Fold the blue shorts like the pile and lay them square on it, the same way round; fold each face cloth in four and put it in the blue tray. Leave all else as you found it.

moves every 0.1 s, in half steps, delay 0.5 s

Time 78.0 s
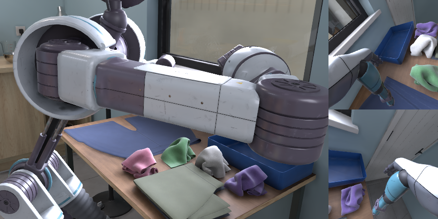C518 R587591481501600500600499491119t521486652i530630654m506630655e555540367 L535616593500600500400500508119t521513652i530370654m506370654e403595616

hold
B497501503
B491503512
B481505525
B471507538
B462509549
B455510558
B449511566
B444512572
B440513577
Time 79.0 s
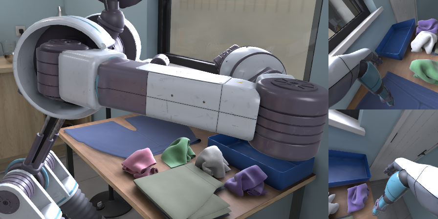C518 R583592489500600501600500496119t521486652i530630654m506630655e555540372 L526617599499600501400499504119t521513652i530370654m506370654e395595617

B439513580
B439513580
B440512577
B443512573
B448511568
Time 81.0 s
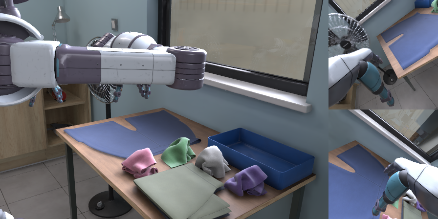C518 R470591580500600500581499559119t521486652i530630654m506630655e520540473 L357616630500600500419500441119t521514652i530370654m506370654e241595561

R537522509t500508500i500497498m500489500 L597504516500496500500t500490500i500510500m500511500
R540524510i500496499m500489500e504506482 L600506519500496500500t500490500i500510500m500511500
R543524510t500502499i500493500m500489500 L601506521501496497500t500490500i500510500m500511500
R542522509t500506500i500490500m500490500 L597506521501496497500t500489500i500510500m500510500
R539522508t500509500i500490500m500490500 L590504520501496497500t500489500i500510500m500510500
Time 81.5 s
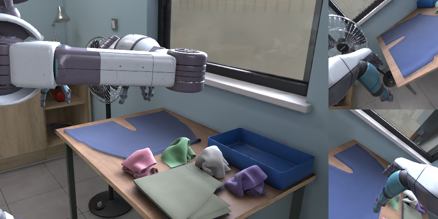C518 R475594581500600500581500559103t521495653i530617656m506620654e521542471 L371617632500600500421500439102t522503653i530381655m506380654e246595575

R533518506t500511500i500490500m500490500 L578504520t500490500i500510500m500511500
R529518507t500511500i500490500m500495500 L566506520501498497500t500492500i500504500m500505500e552460567
R525516507t500510500i500495500m500496500 L558506518501498497500t500498500i500504500m500504500e549468555
R525516507t500508500i500495500 L558504518501498497500t500498500
R526516506t500503500i500496500m500498500 L560506521499498498500i500504500e563542522
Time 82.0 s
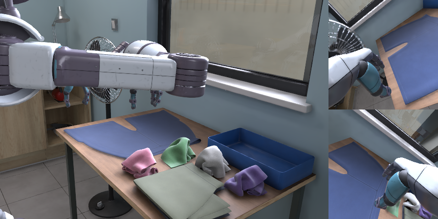C518 R486600584500600500581500559079t521506653i530607655m506602654e521544467 L397618638499600500423499436069t522487653i530398655m506398654e263588606

R528516505t500498500i500499500 L561506523499496498500t500501500i500501500e574582501
R529518507t500503500i500497500m500498500 L565506525t500499500i500501500m500501500e585598491
R534522511t500502500i500499500m500499500 L577508530501498497500i500499500m500501500e596582499
R543526510t500503500i500498500 L587510540502496499500m499500500
R545530511t500501500i500501500m500501500e500506496 L592510549502496499500m500499500
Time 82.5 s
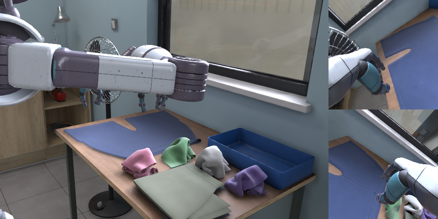C518 R493605586500600500581500559053t521521653i530595655m506594654e521547464 L413620643499600501425500434051t522478653i530406655m506407654e278581624

R547530510 L591510552
R545528511 L588510554502498499500
R545528511 L586512555
R547526510 L586512555
R544526509 L579512550
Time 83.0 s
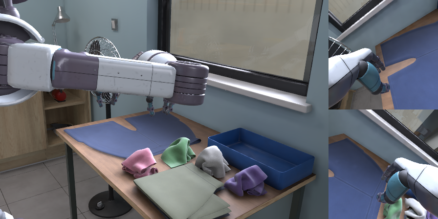C518 R502611588500600500581500559049t521523653i530592655m506592654e521549463 L433622652500600500427499431050t522477653i530407655m505407654e301600625

R526516506 L547508531
L516502512
hold
L496498500
hold
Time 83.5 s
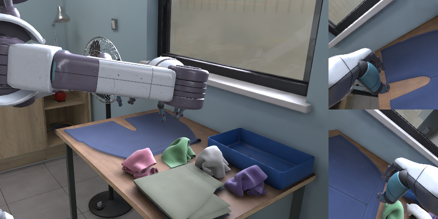C518 R515618591500600500581500559050t521523653i530593655m506593654e521552462 L456625666499600499428499431050t522477653i530407655m506406654e328606628

hold
R503504501 L501502502
L501502502
hold
R500500500
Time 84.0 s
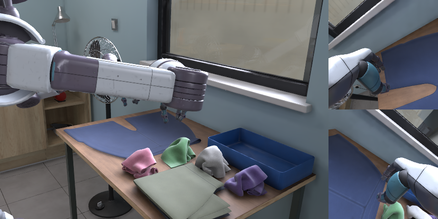C518 R516619591500600501581499559050t521523653i530593655m506593654e521553462 L460625668500600500428500431050t522477653i530407655m506406654e334607628

hold
hold
R513508502498502501500e500494504 L521506513
R532520507e499500507 L556512537
R546530513e498508508 L582518552
R551538513e497514506 L590520557
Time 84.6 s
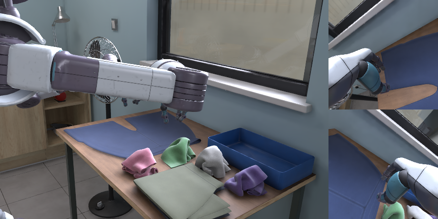C518 R517620591500600501581499559050t521523653i530593655m506593654e521553462 L460626669500600500428500431050t522477653i530407655m506406654e334607628

R549536514 L587520556
R544536512 L581520558
R540538514 L581526558
R540544514 L581530558
R538546515e494518517 L576536553
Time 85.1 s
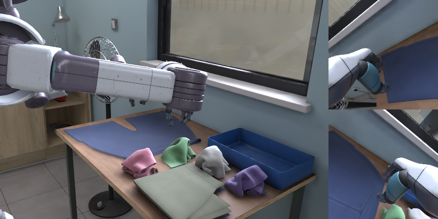C518 R524624593500600499581501558050t521523653i530593655m506593654e520554463 L472629676499600499428499431050t522477653i530407655m506406654e345607628

R533546513e494516517 L567538549
R525538511 L552534539
R518530508 L540528530
R513518506 L526518517
L511508507
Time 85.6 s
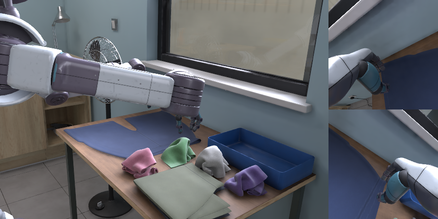C518 R535635597499600499581501558050t521523653i530593655m506593654e519558466 L494635691499600499428498431050t522477653i530407655m506406654e370602627

hold
hold
hold
hold
hold
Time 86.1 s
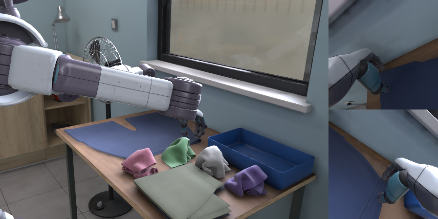C518 R541643600500600500581501558050t521523653i530593655m506593654e518562470 L505642699499600499428499431050t522477653i530407655m506406654e387596625

R499500498
hold
hold
hold
hold
R501504502 L500504500
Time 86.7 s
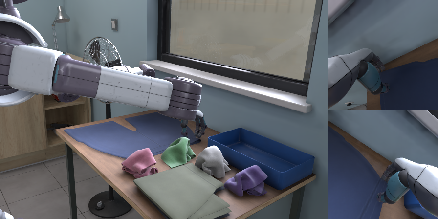C518 R541643599500600500581500558050t521523653i530593655m506593654e518563470 L505643699500600500428500431050t522477653i530407655m506406654e387596625

R501506502 L500506500
R501510502 L501510502
R501510502 L501510502
R502512503 L503512501
R502510503 L503510501
R501508502 L501506502
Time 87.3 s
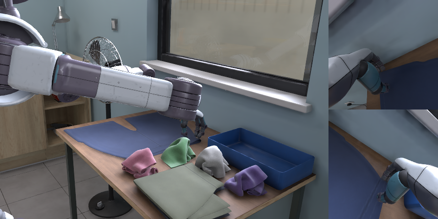C518 R541643599500600500581500558050t521523653i530593655m506593654e517563470 L505643699500600500428500431050t522477653i530407655m506406654e387596625

L498504501499500498500
hold
hold
hold
hold
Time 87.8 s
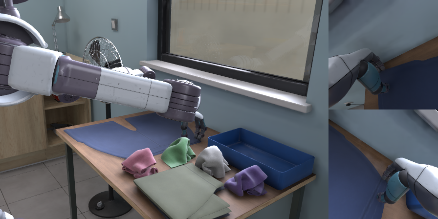C518 R541646600500600500581500558050t521523653i530593655m506593654e517564471 L506646700500600500428500431050t522477653i530407655m506406654e388597624

R500502500
R500504500 L500504500
R500508500 L500506500
R500508500 L500508500
R500508500 L500508500
L500510500
Ri501500500 L501508502
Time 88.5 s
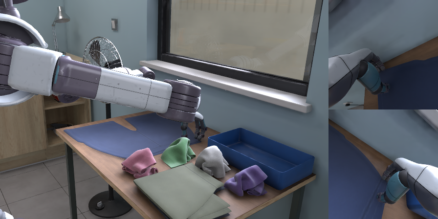C518 R541646600500600500581500558050t521523653i530593655m506593654e517565471 L505646700500600499428500431050t522477653i530407655m506406654e387597624

L503508501
L503508501
R500510500 L500510500
hold
L501508502i500500499
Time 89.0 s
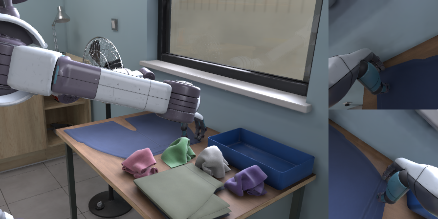C518 R541647600500600500581500558050t521523653i530593655m506593654e517565471 L505648700501600499428500431050t522477653i530407655m506406654e388597624

Rm499501501 Lm500501500
Rt500500499 Li501501500
Ri499500500 Lt500499500
hold
Rm500500501
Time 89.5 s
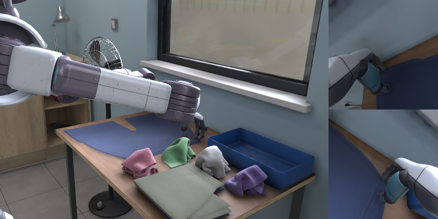C518 R541647600500600500581500558050t521523653i530593655m506593654e517565471 L505648700501600500428500431050t522477653i530407655m506407654e388598623

Rt500503500i500496500m500496500 Lt500496500i499503500m500503500
Rt500504501i500495500m500495500 Lt500495500i499505500m500505500
Ri500495500m500495500 Lt500495500i500505500
Rt500504500i500495500m500495500 L500510500t500495500i500505500m500504500
Rt500505500i500495500m500495500 Lt500495500i500505500m500504500
Rt500506500i500495500m500495500 Lt500494500i500505500m500504500
Ri500495500m500495500 Lt500494500i500505500m500504501
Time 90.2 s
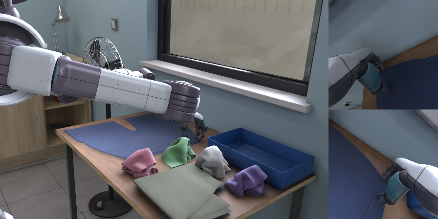C518 R541647600501600500581499558049t521523653i529592655m505592655e517565471 L505648700501600499428500431048t521477653i530408655m506408654e388597623

Rt500506500i500495500m500495500 Lt500493500i500505500m500504501
Rt500507500i500494500m500495500 L501508502t500499499i500505500m500505500
Rt500507499i500494500m500495500 L501510502i500506500m500506500
Rt500508499i500494500m500495500 Li500506500m500505500
R502510499i500494499m500495500 Li500506500m500505500
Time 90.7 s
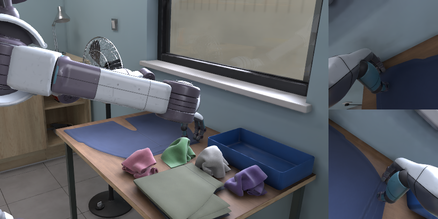C518 R541647600500600500581500558038t521526654i529585655m505584654e517565471 L505648699500600499428500431037t522473654i530416655m506415654e388597623

Rt500506500i500493500m500495500 Li500506500m500505500
Rt500506500i500494500m500495500 Li500507499m500505500
Rt500506500i500494500m500495500 Li500507499m500505500
Rt499507499i500493499m500495500 Li500506499m500505500
Rt499508499i500493499m500495500 L501510502i500505500m500504500
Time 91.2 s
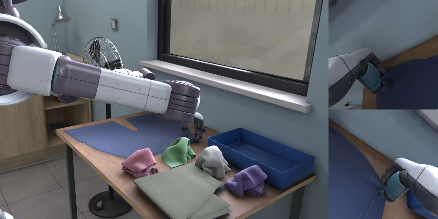C518 R541647600500600500581500558024t522532653i530577655m505576654e517565471 L505648700501600499428500431028t522472653i530425655m506423654e388597623

Rt500508499i500493499m500495500 Li500504500m500504500
Rt500502499i500494499m500495500 Li500505500m500504501
Rt500504499i500497499m500499500 Lm500504500
Rt501516496i500491497m501496498 Lm500504500
Rt502526492i499485494m501494496 Lt500490499i500503499m500501500
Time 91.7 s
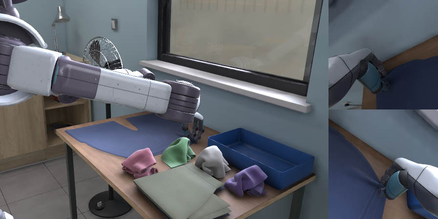C518 R541647600500600500581500558010t522538654i530569655m505568654e517565471 L505648699501600500428500431019t522472653i530434654m506431654e388598623

Rt503532488i499481491m501491495 Lt501479496i499510496m500503498
Ri498481491 Lt502469492i499517492m500507496
Ri496482492 Lt501472491i499517492m500507496
Ri492487494 L499510503t501474492m501507497
R502510499 Lt502474492
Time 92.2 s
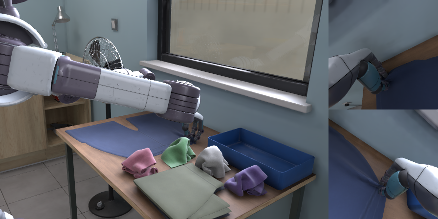C518 R541647600500600500581500558004t522540654i530565655m506564654e517565471 L506649700501600499428500431013t522472653i530439654m506438654e388597623

Ri494485493 Lt502473492m501506498
Ri495483492 Lm500507497
R502512499 Lt501473491
Lt501472491
hold
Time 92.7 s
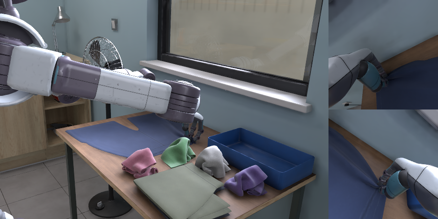C518 R541647600500600500581500558000t522543653i535561654m506563654e517565471 L506649699501600499428500431001t523463652i528441653m506442652e388598623

Rt506530489
hold
hold
hold
R503510498
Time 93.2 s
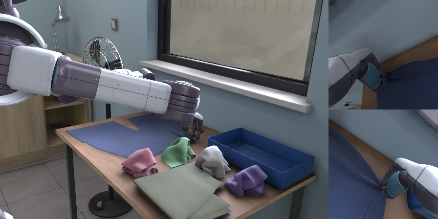C518 R541647600500600500581500558000t519543653i526564654m506563653e516565472 L505649699501600499428500431000t523462653i528440654m505443652e388598623

L499510503
R503512498
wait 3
R502510496
hold
hold
L499508503
R502506499 L498500504
R501498497 L497488502501502502500
R500490496 L493472499
R497482495i503481492 L490458494
R494474494m501491496 L486448492502502499500
R492470493 L482444489500504500500
R492472493 L480446489
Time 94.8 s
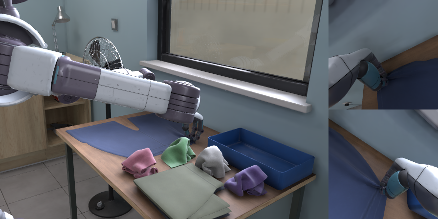C518 R541647600500600500581500558000t519543653i526564654m506563653e517565471 L505648699500600499428500431000t523461653i528440654m505443652e388598623

R489474493e506480494 L481448488501504502500
R488474491 L478450485
R487474489499500498500 L474448483500504500500
R484476488501500497500 L469452478501504497500
R483476487 L468454477
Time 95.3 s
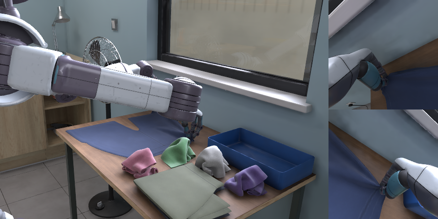C518 R539641599500600500581500558000t518543653i526564654m506562654e517563469 L502636698500600500426500432000t523461653i528440654m505443652e383597626

R483478487501500497500 L466458473501502497500
R480480486 L466458473501504497500
R480482486502500499500 L464460472
R480480486502500499500 L462462473500504500500e459498512
R479480484502500496500 L464462472502504499500e456498511
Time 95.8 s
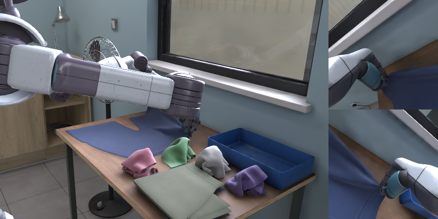C518 R536634597502600501581498558000t519543653i526564654m506562654e519560466 L495623693501600502425502434000t523461653i528440654m505443652e375598629

R479480484502500496500 L463462471502504496500
R479482484502500496500 L463462471
R480482486502500496500e504488486 L461460472502502496500
R479482484502500496500 L463462471502504496500
R479482484502500496500 L461466472502504496500
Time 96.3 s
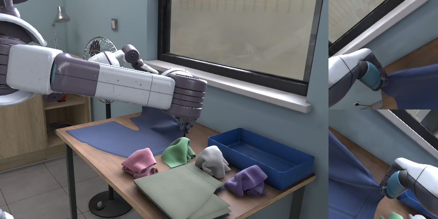C518 R531629593504600502581496558000t519543653i526564655m506562654e520558462 L486612686503600504423505437000t523461653i528440654m505443652e364599631

R478484482502500495500 L458468471502504496500
R478486482502500495500 L456470467502504496500
R477486483502502496500 L456472467502504496500
R476488482502502496500 L456474467502502496500
R476490482502500496500e501494486 L455476466501502497500
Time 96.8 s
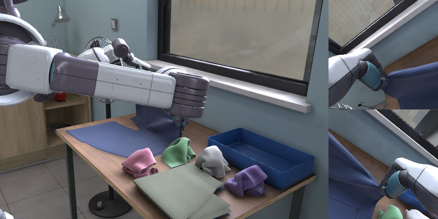C518 R526624589508600505581491558000t519543653i526564655m506562654e521556457 L477602678508599507421510439000t523461653i528440654m505443652e352600633

R476490482502500496500e501494486 L455478466501504497500
R476490482502500496500e501498486 L453480467502504495500
R475496480502500495500e500502488 L452486465502504496500
R473498481502500495500e500502488 L452490465502502496500
R475498480504500495500e499504489 L452496465502502496500
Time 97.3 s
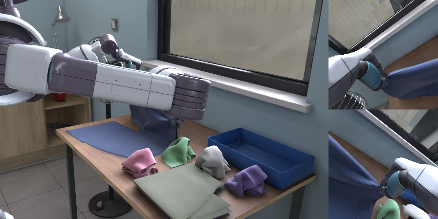C518 R520620584512599508581485557000t518543653i526564655m506562654e521556453 L466595670512599510421516441000t523461653i528439654m505443652e340600633

R475504480502500496500 L450504464502504496500
R475504480502500496500 L450508464502504496500
R473506481502500495500 L452512465500504496500
R475508480502502495500 L452516465501502497500
R476508482502502496500 L453518467502502496500
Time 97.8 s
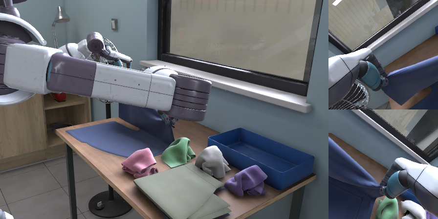C518 R513618580516598511580480557000t518543653i526564655m506562654e521556449 L454591661516598513420521444000t523461653i528439654m505443652e326600632

R476508482502500496500e499504494 L453518467502504496500
R476512482502500496500 L453522467502504496500
R476512482503500494500 L454526468502504496500
R477516481 L457530469502502495500
R478518482502500496500 L460532470502502495500
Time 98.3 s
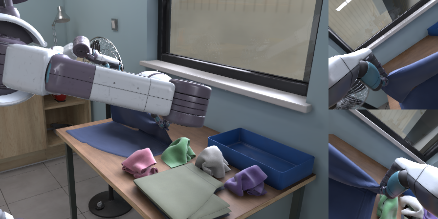C518 R507619574521597514579475555000t518543653i526564655m506563654e521559446 L441594652521597515419525447000t523461653i528439654m505443652e308601627

R479520484503502494500 L463536471502504496500
R479520484 L464538472502504496500
R479518484502500496500e496512498 L462538473502502496500
R480520486504500495500e496512498 L462538473502502496500
R479522484503500494500 L464538472504502495500
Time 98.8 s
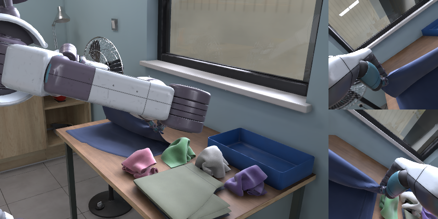C518 R501622570524596517578471555000t518543653i526564655m506563654e520562444 L430601643526595516419531450000t523461653i528439654m505443652e290602618

R479522484502500495500 L464540472504504495500
R482520485502500496500 L464540472502504496500
R482522485502500496500 L463540475502502496500
R482524485503502494500 L466544476502502495500
R483524487503502494500e495518503 L468546477502504495500
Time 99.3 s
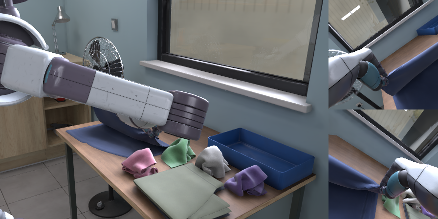C518 R495628566528594520577465553000t518543653i526564655m506563654e519566443 L420610636530594518419535453000t523460653i528439654m505443652e276607603

R483526487 L470548480502504496500
R487524489501500497500 L473548481
R488524491 L478546482502502499500
R491524492501500497500 L483542487
R493520492 L486536492499502498500
